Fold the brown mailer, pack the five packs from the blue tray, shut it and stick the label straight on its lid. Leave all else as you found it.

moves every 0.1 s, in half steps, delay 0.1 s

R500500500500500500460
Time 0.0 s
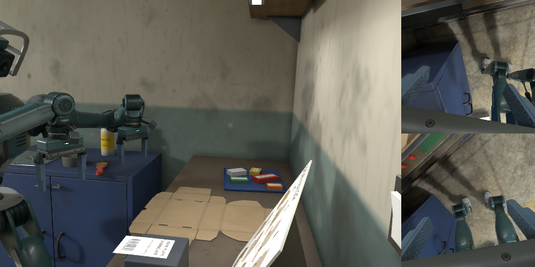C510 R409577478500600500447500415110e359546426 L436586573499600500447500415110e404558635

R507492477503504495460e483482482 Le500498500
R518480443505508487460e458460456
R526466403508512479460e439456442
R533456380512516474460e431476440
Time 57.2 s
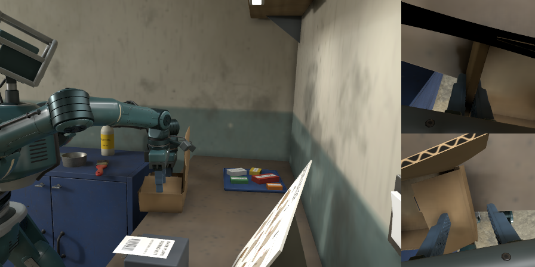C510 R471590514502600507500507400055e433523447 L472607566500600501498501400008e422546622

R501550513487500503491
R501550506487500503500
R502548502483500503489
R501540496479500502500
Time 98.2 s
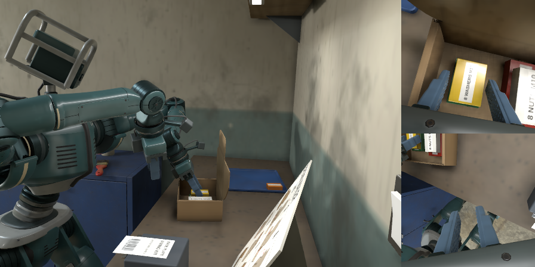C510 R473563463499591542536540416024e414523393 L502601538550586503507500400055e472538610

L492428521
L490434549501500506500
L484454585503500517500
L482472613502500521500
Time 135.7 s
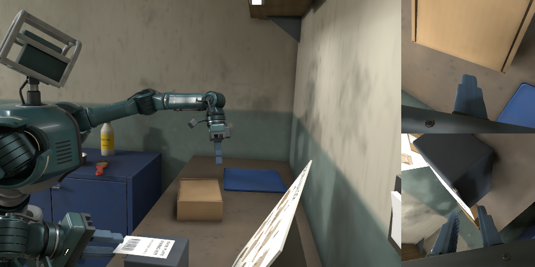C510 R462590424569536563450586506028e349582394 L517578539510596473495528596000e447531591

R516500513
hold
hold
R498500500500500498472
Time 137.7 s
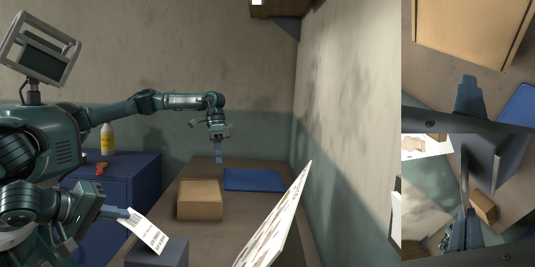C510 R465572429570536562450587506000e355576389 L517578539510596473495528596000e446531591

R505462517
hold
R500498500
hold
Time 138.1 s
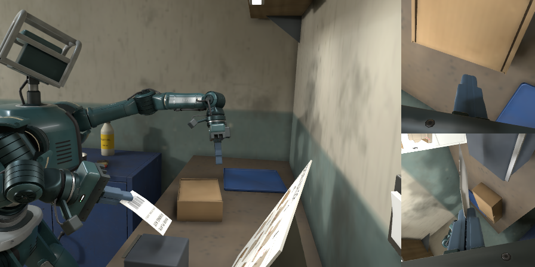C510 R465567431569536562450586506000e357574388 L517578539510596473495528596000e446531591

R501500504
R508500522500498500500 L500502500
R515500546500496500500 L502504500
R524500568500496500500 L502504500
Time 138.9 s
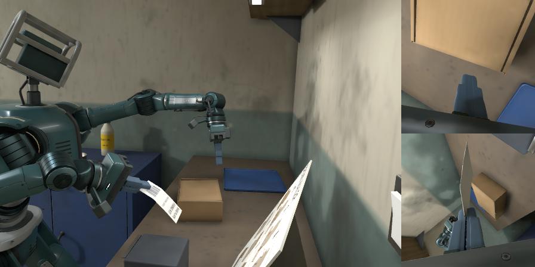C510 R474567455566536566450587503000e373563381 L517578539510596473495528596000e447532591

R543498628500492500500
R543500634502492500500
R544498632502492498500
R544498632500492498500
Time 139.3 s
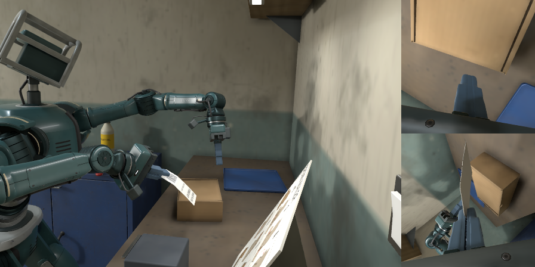C510 R482567483562536570450586500000e404549382 L517578539510596473495528596000e447532591

R543498628500492500500
R542498621500494500500e634476571
R542500613500496500500e617488576
R538506602500498498500e598500576
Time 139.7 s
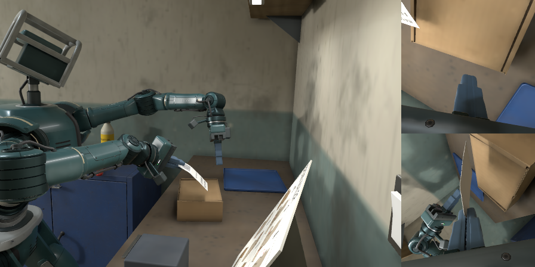C510 R490567508558536573450586497000e433543397 L517578539510596473495528596000e447532591

R534512591
R528516571
R523516554
R515510528
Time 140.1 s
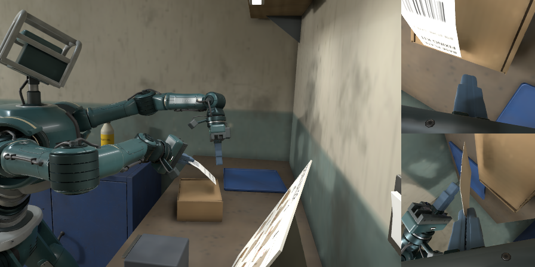C510 R495571525558536573450587497000e446546411 L517578539510596473495528596000e447532591

hold
hold
hold
R500500500
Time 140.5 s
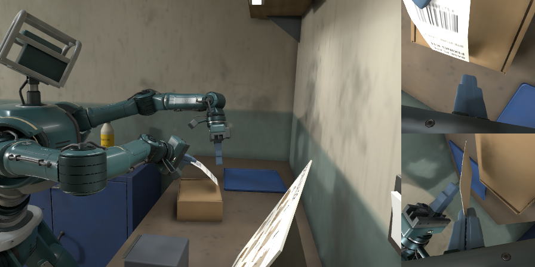C510 R495571526558535573450587498000e447547412 L517578539510596473495528596000e447532591

hold
R500506500 L498504498
R500516500 L497510495
R502526500500498500500 L493520492
R502528500 L491526492
R496534499 L490528488
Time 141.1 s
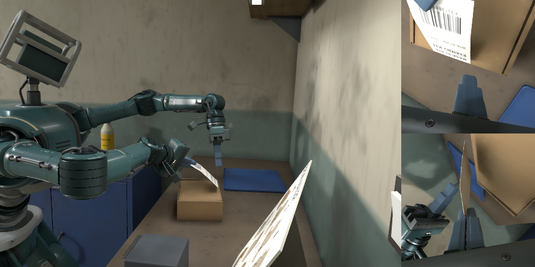C510 R496575526558535574450587497000e447550412 L516581538510596473495528596000e447533592

R486540499e496526497 L492528480e500506502
R478546497e495536495 L492526472e504504491
R478544499e493550494 L491524465
R482540500e493552496 L493524464
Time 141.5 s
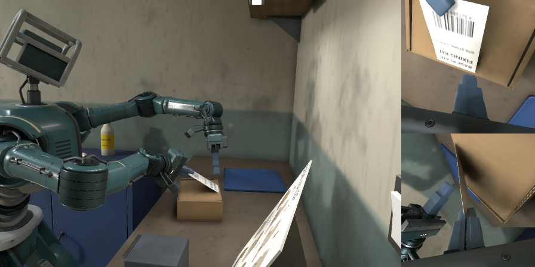C510 R493583526558535574451587497000e447558411 L515587533510596473495528596000e447534591

R484532501e492544498 L495522466
R488522499e493530496 L496524472
Re496514499 L497528483
L498528491
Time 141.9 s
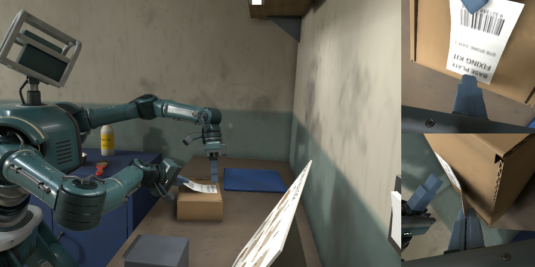C510 R490589526558535574450587497000e445565411 L514592527510596473495528596000e449536588

L496524497
R502500500500500502518 L498516500
R504496499e500506502
R504494499500500500500e498508500
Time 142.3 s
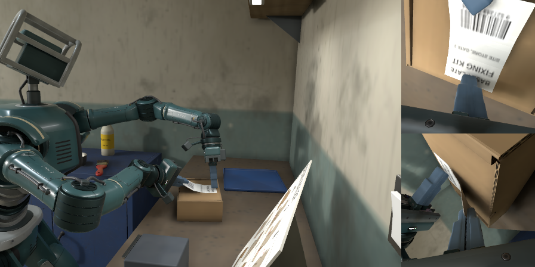C510 R490589526557535574450587497004e445565411 L513595526511596473495528596000e449537588

Re500504502
hold
hold
R496500497
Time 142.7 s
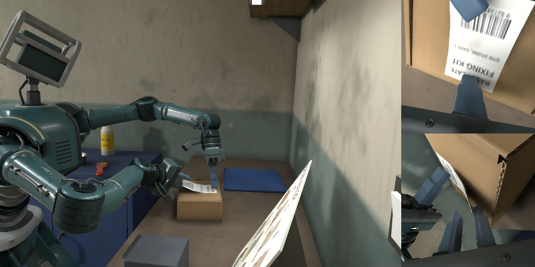C510 R490588526557535574450587497018e445565410 L513595526511596473495528596000e449537588

R486498491
R471496484500500502500
R459496479499500504500
R456502478500500510482
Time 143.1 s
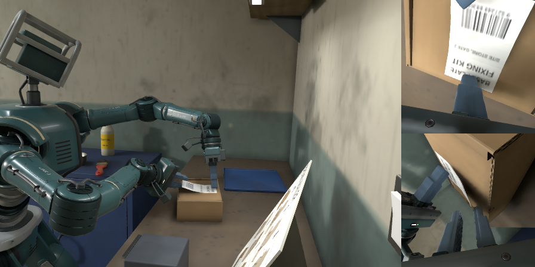C510 R486587523557536574450586497018e442565407 L513595526511596473495528596000e449537588

R456514478500500518500
R469528481499500522500
R488542489499500524500
R507544497499500522500 L494514499
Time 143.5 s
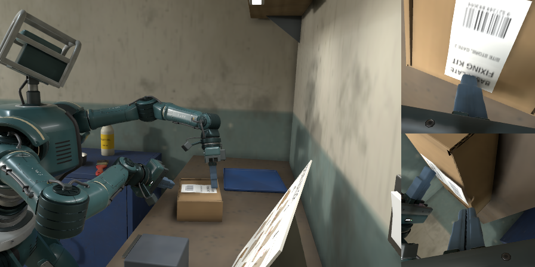C510 R478591519552543573439579497000e439565403 L513595526511596473495528596000e449537588

R520532504500500518500 L484514499
R520518504500500510500 L469514500
L457514499
R509504498500500502500 L449518498
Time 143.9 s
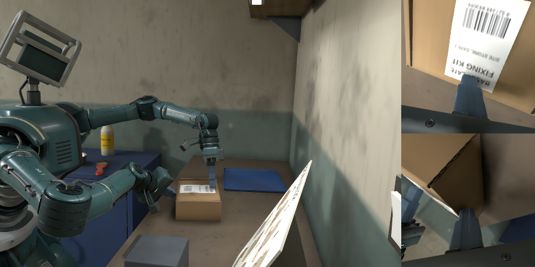C510 R480596519547548574431572497000e440564405 L511594526512595472495528596000e448536592

L443518498
L441518498
L439518497
L438518495
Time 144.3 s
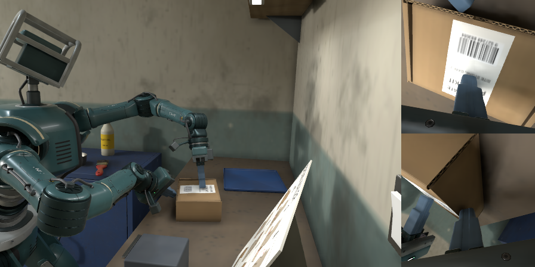C510 R480597519546549574430572496000e440564404 L501595526513595472495528596000e445533598

L442518496
L449518498
L455518499
R500498492 L467506501
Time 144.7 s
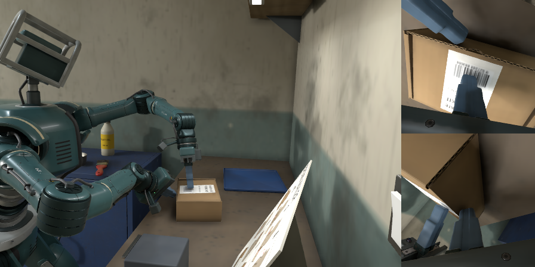C510 R480597519546549574430572496000e440564404 L492595525513595472496528596000e443531602

R488490479 L481484504
R482474461 L501456515501500504540
R481458447 L521432527500500500540
R493446437500500498540 L532430543500500500540e487478512
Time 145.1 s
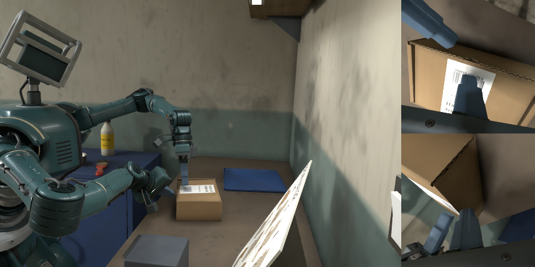C510 R478593513547549574430572497000e434560398 L490589527510596473495528596006e441528604

R506440432500500500540 L543438558500500500540e487480514
R512438433500500500540 L548444565500500500540
R514440435500500500540 L547450567500500500540
R512446443500500500540 L543456560500500500533
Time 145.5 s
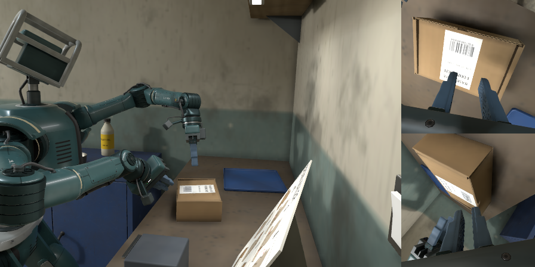C510 R479581499547549574431572497022e421551389 L499576540510596473495528596042e438525606

R509456455500500500540 L533466546
R507470469500500500535 L524476532
L511490515
hold
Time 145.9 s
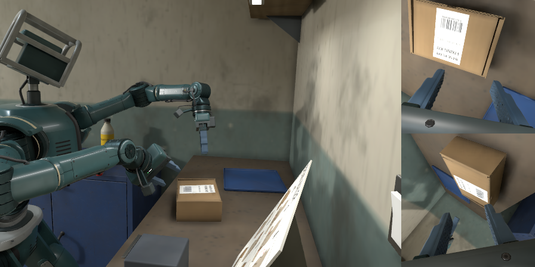C510 R481572491547549574431572497058e415549386 L505570548510596473495528596070e438525606

hold
R500500500 L500500500
R500500500
hold
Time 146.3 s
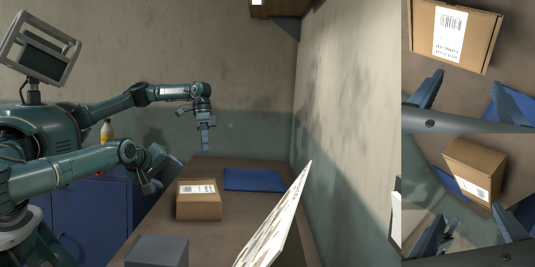C510 R481572491547549574431572497070e415549386 L505570548510596473495528596070e438525606

hold
hold
hold
hold
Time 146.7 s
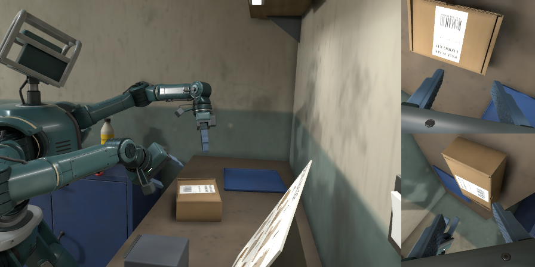C510 R481572491547549574431572497070e415549386 L505570548510596473495528596070e438525606

hold
hold
hold
hold
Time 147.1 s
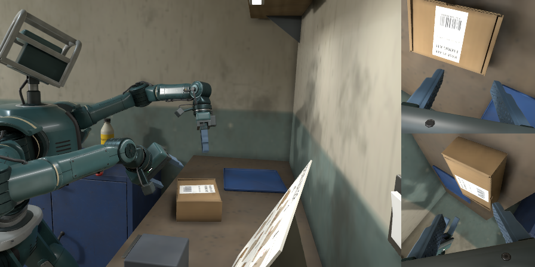C510 R481572491547549574431572497070e415549386 L505570548510596473495528596070e438525606

done
